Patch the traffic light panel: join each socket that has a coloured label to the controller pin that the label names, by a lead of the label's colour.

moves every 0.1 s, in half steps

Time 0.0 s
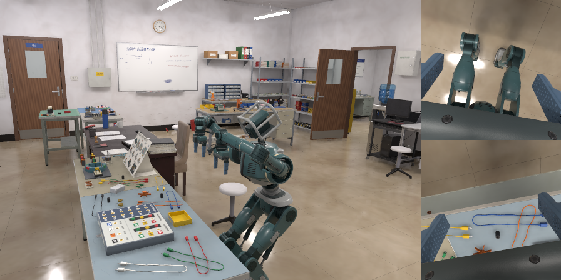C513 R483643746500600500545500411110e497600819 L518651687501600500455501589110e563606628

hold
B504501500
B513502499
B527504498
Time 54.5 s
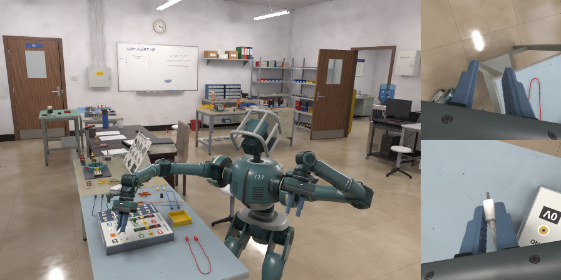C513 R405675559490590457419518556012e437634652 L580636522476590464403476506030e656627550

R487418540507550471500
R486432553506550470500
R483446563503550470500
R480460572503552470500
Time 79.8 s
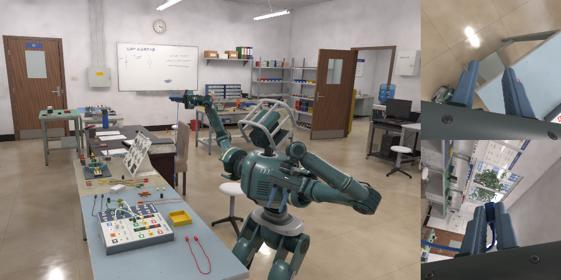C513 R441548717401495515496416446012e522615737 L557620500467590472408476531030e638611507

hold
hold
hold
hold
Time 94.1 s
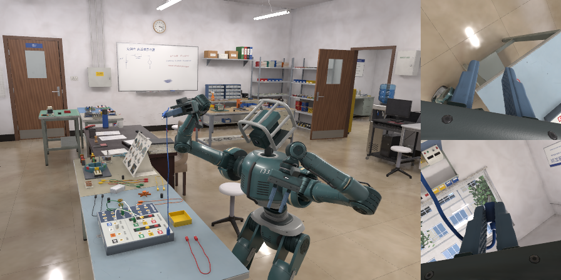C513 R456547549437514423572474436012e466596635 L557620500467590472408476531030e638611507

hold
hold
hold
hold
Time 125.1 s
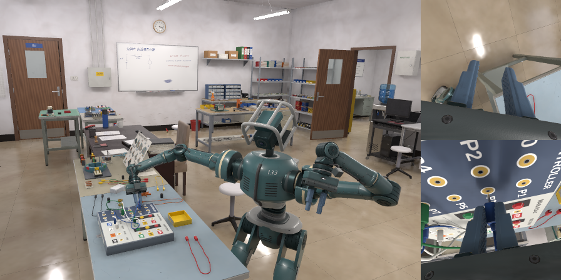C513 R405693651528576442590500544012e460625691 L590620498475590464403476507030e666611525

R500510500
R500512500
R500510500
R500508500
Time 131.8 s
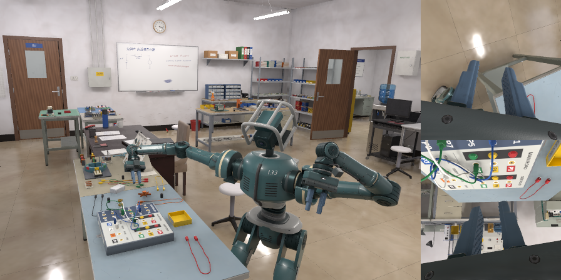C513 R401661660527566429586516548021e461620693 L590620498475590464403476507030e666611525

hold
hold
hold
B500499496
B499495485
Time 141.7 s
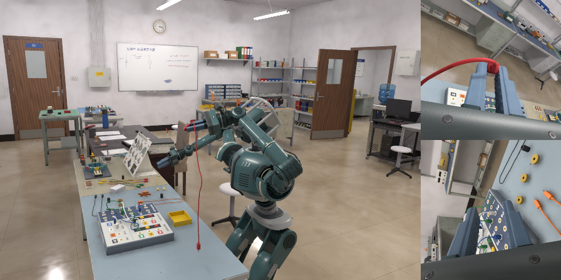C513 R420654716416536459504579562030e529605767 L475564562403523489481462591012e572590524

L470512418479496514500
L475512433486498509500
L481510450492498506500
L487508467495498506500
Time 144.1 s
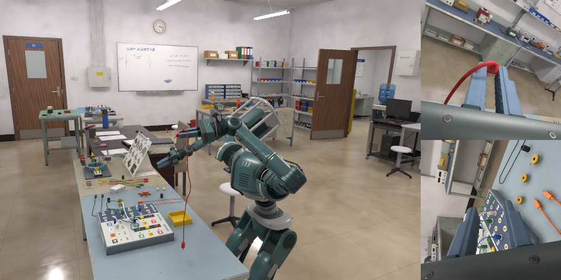C513 R420654716416536459504579562030e529605767 L470566548402515485481471594012e575599520

hold
hold
hold
hold
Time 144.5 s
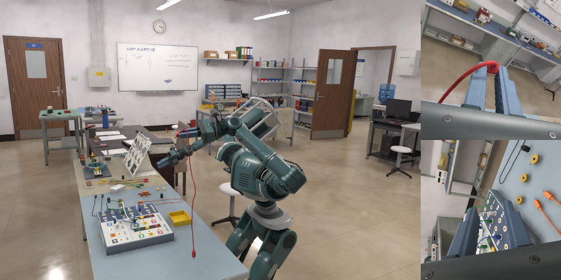C513 R420654716416536459504579562030e529605767 L470566548402515485481471594012e575599520

hold
hold
hold
hold
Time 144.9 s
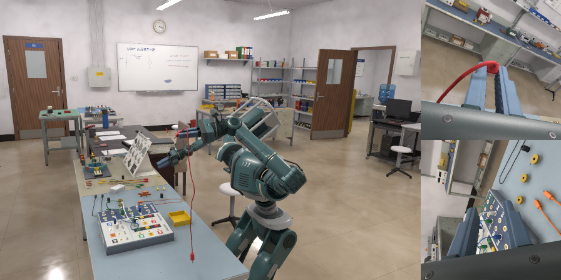C513 R420654716416536459504579562030e529605767 L470566548402515485481471594012e575599520

hold
hold
hold
hold
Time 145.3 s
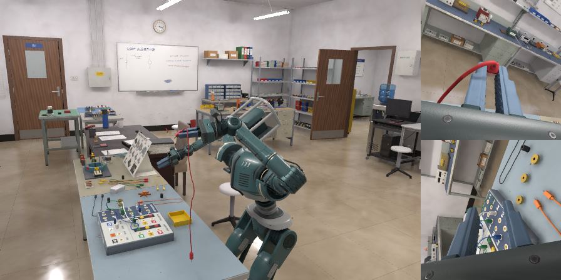C513 R420654716416536459504579562030e529605767 L470566548402515485481471594012e575599520

hold
L493520502499500499500e503500500
L483546503498500496500e500506497
L469574510498502490500e490512496
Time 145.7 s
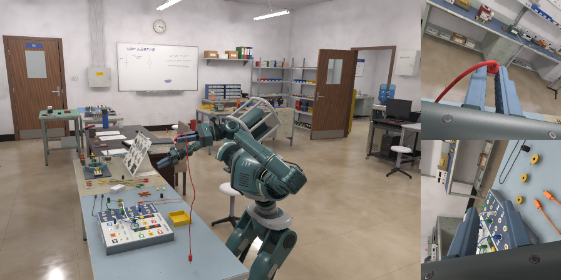C513 R420654716416536459504579562030e529605767 L467573548403517485480472594012e575599519

L460596517498502487500
L453602536497504483500
L452596554496504480500
L453580574496504477500
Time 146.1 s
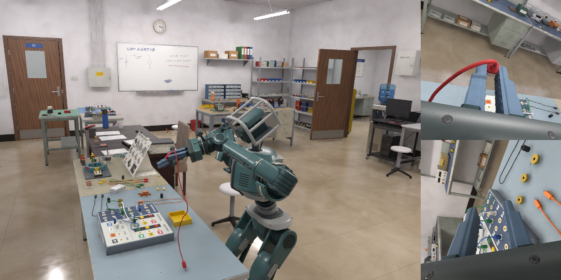C513 R420654716416536459504579562030e529605767 L457594557405529487479476595012e568601520

L455570589495506476500e425470531
L458564595493508475500
L461564595492508476500
L462572591494508478500
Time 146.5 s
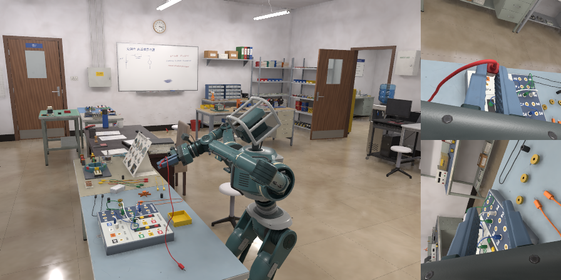C513 R420654716416536459504578562030e529604767 L448608577411545490481485597012e551595527

L465578585494510478500
L468582582495510476500
L470586579494512478500
L469590578492512479500
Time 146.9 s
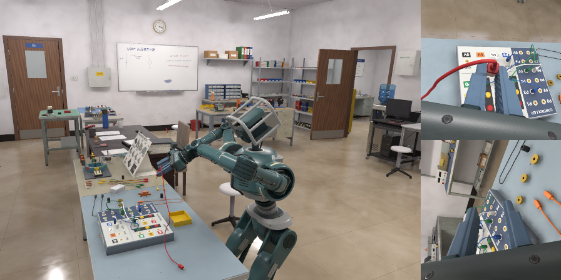C513 R420654716416536459504579562030e529604767 L441626594420559494487492599012e534596538

L469592575494514480500e437518553
L470592573495514482500e441520555
L472590572495514482500
L472592575495514485500
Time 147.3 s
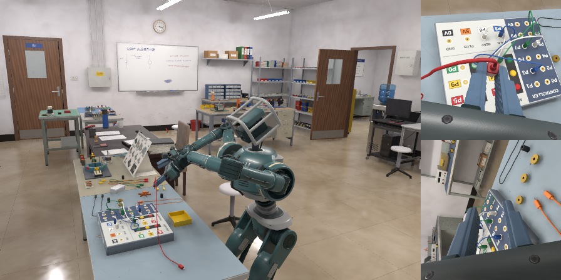C513 R420654716416536459504578562030e529604767 L435646610428570499496498600012e521600549

L472594575495512487500
L472594572497512489500
L474594569498512490500
L478600559498510493500
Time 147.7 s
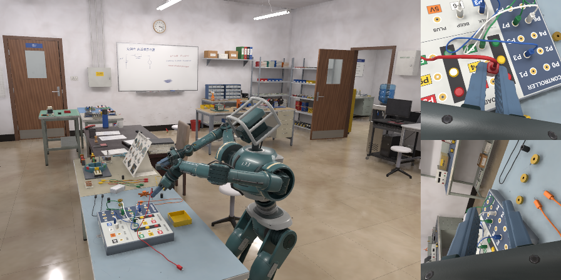C513 R420654716416536459504578562030e529604767 L429666625435576503505500600012e510610562

L482606549498508496500
L488602530
L495590514
L500568503
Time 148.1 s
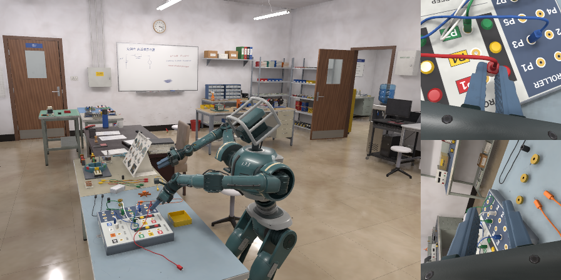C513 R420654716416536459504579562030e529604767 L427687631436576505507500600012e505622570

L500542500
L500520500
L500506500
hold
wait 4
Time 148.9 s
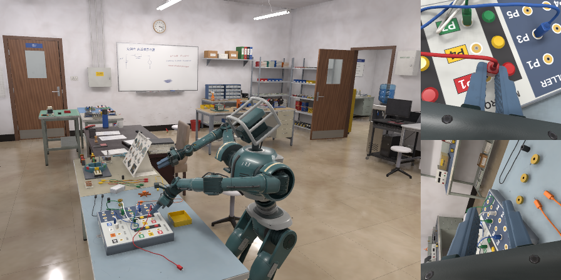C513 R420654716416536459504579562030e529605767 L427691631436576505507500600012e505626571

L500498497
hold
L500500500
hold
L501502501
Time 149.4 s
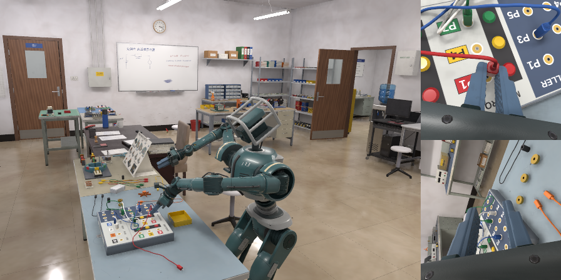C513 R420654716416536459504579562030e529605767 L427691630435576505507500600012e505626571

L503510500
L506516500
L504516501
L501510501
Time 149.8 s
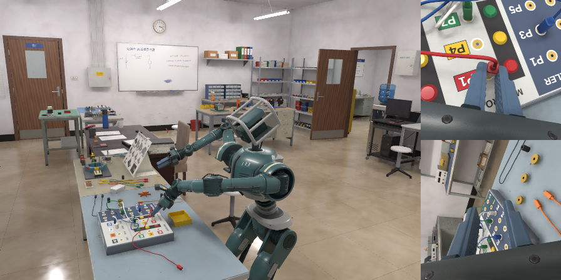C513 R420654716416536459504579562030e529605767 L427694631435576505507500600012e505627571

L500508500
L500508500
L500512500
L500512500
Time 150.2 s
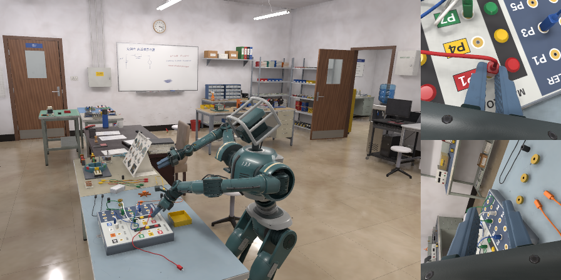C513 R420654716416536459504579562030e529605767 L427695630435576504507500600012e505628571

hold
hold
hold
L501508501
L501514501
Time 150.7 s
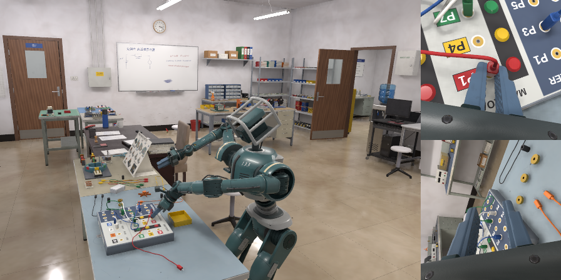C513 R420654716416536459504579562030e529605767 L427696630435576504507500600012e505629571

L501518501
L501522501
L501524501
L501524501
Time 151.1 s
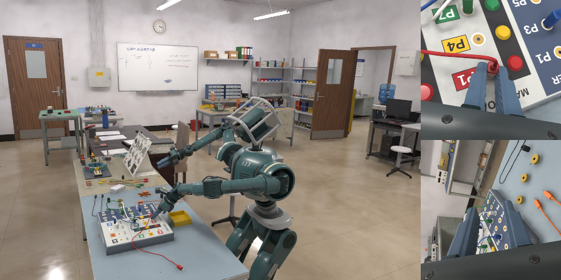C513 R420654716416536459504579562030e529605767 L427698630434575504507500600012e505630571

hold
hold
hold
L501516501
L501508501
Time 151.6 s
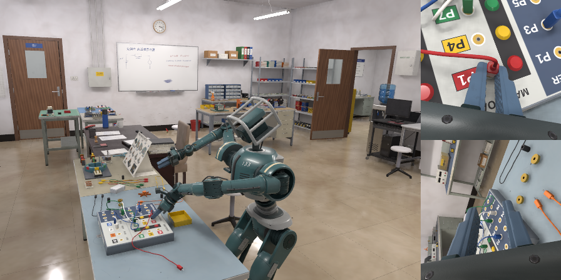C513 R420654716416536459504579562030e529605767 L427698630434575504507500600012e505630571

L501502501
R500500500 L501498501
L501496501
hold
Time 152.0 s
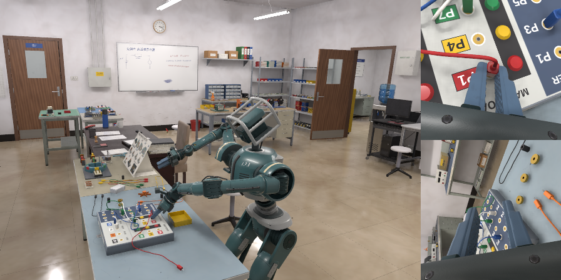C513 R420654716416536459504579562030e529605767 L427698630435576504507500600012e505630571

hold
L500500500
hold
hold
hold
L500500500500500500510
L500500500500500500509
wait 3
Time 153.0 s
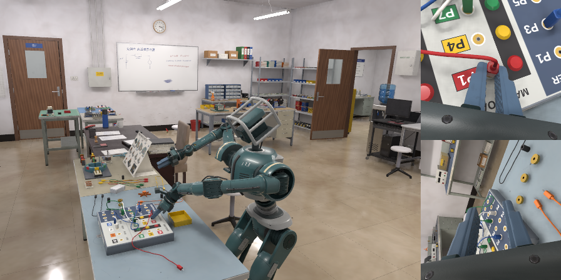C513 R420654716416536459504579562030e529605767 L427698630435576505507500600012e505630571

hold
hold
hold
L506494500
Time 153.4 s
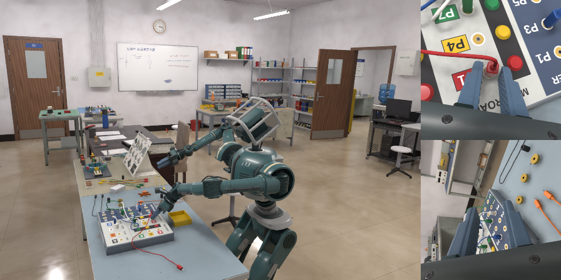C513 R420654716416536459504579562030e529605767 L428698630435576505507500600021e505630571

L515480498
L524458498
L530434497501498499500
L530414497
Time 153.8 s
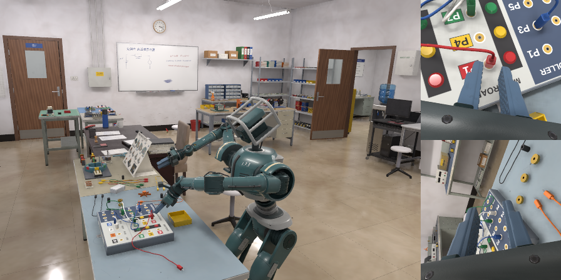C513 R420654716416536459504579562030e529605767 L433687630436576504506500600021e506624567

L525402499
L517404499
L511414500
L508428500500502500500
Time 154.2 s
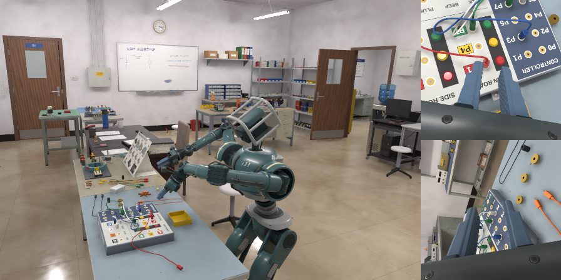C513 R420654716416536459504579562030e529605767 L436667630436576505506500600021e509612564

L506450500
L504470498
L501486499
hold
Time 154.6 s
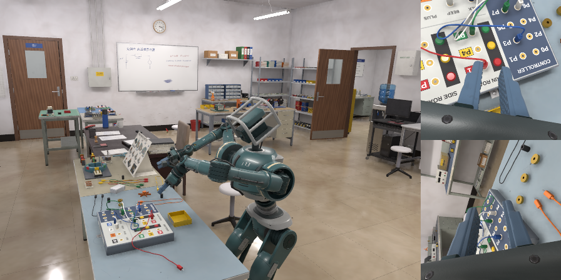C513 R420654716416536459504579562030e529605767 L437661630436576505507500600021e511608563

hold
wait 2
L500502503
L500504503
hold
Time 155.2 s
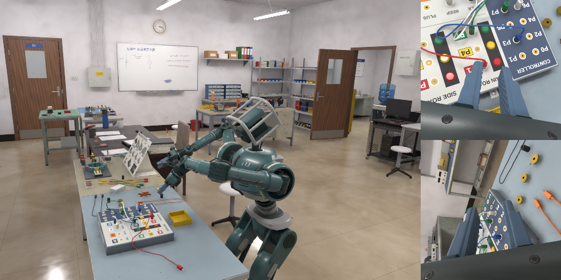C513 R420654716416536459504579562030e529605767 L437662630436576505507500600021e511608563

hold
hold
B500500503
B500500515
B500500532
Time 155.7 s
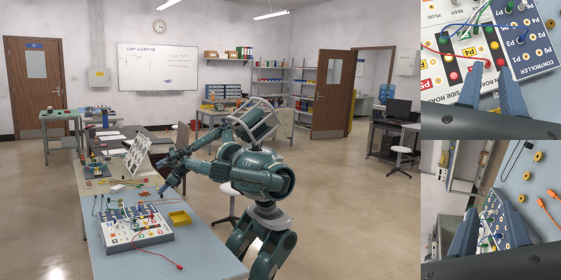C513 R418654712417536457502579562030e527605767 L438662626436576503504500600021e512608563

B500500549
B500500559
B500500562
B500500556
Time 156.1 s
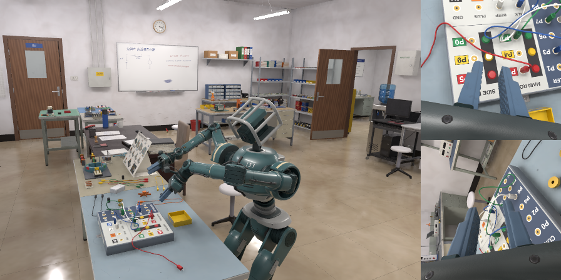C513 R410654685426536443492579561030e508605759 L443662604436576492487499599021e526608555

B500500545
B499500527
hold
hold
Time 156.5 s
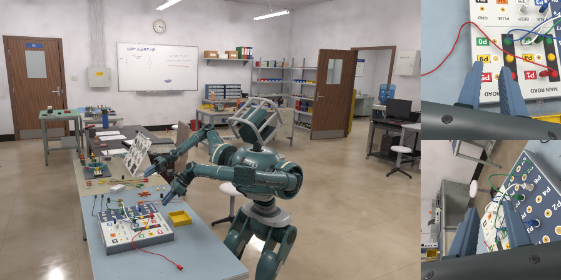C513 R408654675430536439488578561030e498604753 L447662596437576488481499598021e535608552

hold
hold
hold
hold
R498506482501492501500 L515500487503500500509
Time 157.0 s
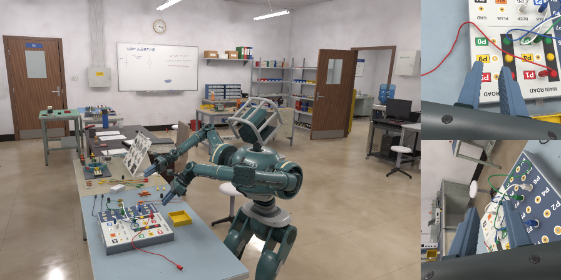C513 R408654675430536439488579561030e499604753 L447662597437576488481499598021e535608552

R494514459504482504500 L533498470
R492522432509470505500 L555496450510498501500
R491526415512462508500 L571496435517496502500
R495528403512456511500 L581496425521494503500
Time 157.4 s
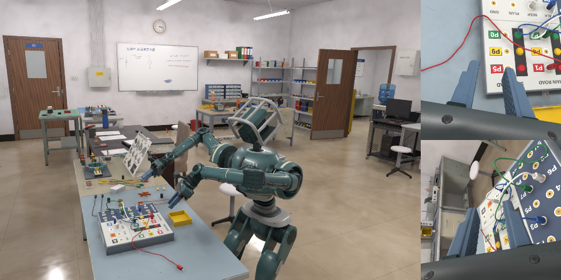C513 R406658662442538428472574561030e488612752 L457661587436576492479492597030e546608540

R500528397510456515500 L582496426524492503500
R506526396510456515500 L581496428527490506500
R510526398510456515500 L579496426529488507500
R515522399509456517500 L578496428531484507500
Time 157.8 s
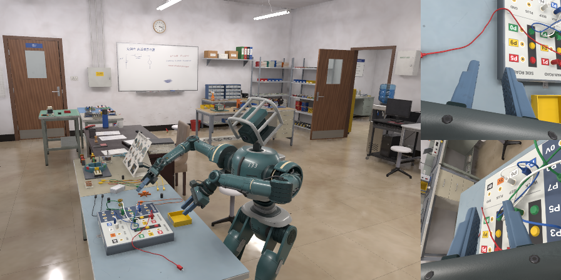C513 R407664640465539415446565553030e472625744 L475660572432574502473473592030e571613524

R519520397508458518500 L577496432536480509500e630534465
R523518399508458518500 L574498435536476509500e628528480
R527518397508458518500 L573496434537472507500
R532516398506458520500 L570496437540468504500
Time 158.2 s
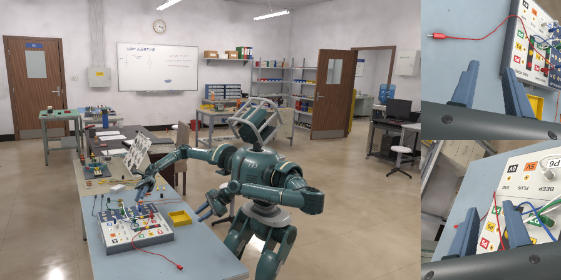C513 R412669618488541410423554535030e458636730 L491659558427568509461448576030e599620519

R536512400505460521500e452534423 L570496437540466501500
R542512402505460521500e456526418 L571498435537464499500
R546510403505460521500 L573496434535462497500
R552510406504460520500 L577496429531466499500
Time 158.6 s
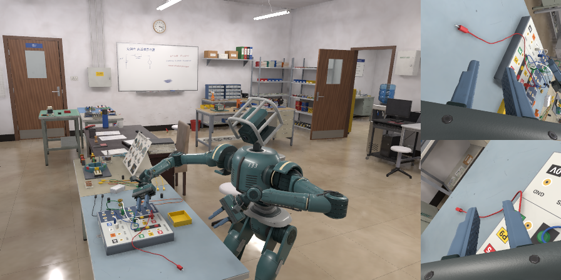C513 R421671596509544411409540511030e449643713 L507658544424565507445430545030e622625524

R556508407504460520500 L582496426524470501500
R559504410504460523500 L584496425517476508500
R563504411504460523500 L584496425512480514500
R568502415504460523500 L584496425506480520500
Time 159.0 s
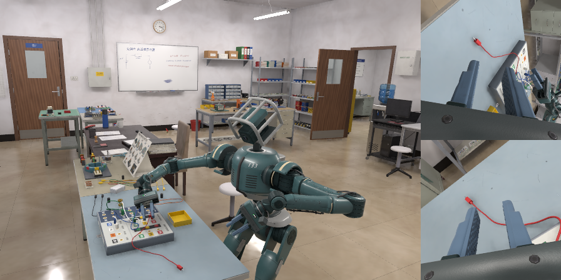C513 R434673577528550418405525483030e444646692 L524657528420560502442422524030e643629536

R573502418502458521500 L584496425502478524500e584520580
R576500424502460521500 L582496426497470524500e572520581
R579500426502460521500 L581494428495462523500e562516580
R584496430502458521500 L577496432494458519500e548510572
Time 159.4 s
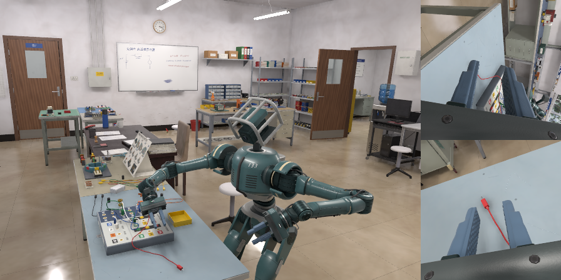C513 R450673560543557430412511454030e444646671 L542656513412545483453413513030e659633553

R585502437502460521500 L573498436495458514500
R577520446502468518500 L564496442495460509500
R563546455502476513500 L559496448496462504500
R544576464500488506500 L560494447496464502500e514508532
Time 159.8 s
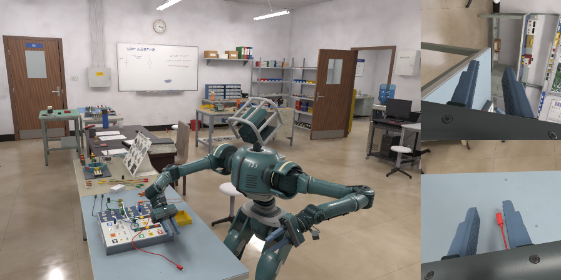C513 R467677548551564443425501434030e449645654 L556655500419537455457410503030e665632564

R529602472 L563496444497464500500
R518604481 L559496445497472500500
R512590484 L552498453499484499500
R505566491 L537498466499492499500
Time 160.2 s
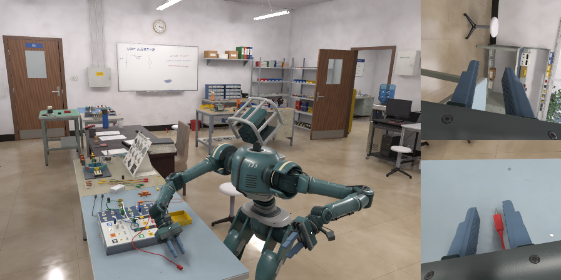C513 R472698543552564444426501433030e455655648 L569654489429536440457410496030e667634569

R503542497 L522498479
R500520500 L511498491
hold
hold
